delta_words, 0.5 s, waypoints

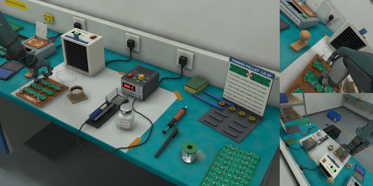R -429 885 1289, 1 100 -1, 58 0 81, 14, tips 17 26 106, 18 66 107, 7 43 70. Base. Camera 917, 0 60 80, 100 0 0

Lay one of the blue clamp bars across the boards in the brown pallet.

R right 75 up 33 near 79 tipaway 1 cw 14 tipleft 1 open 1t500500500i500501500m500500504 B500500500
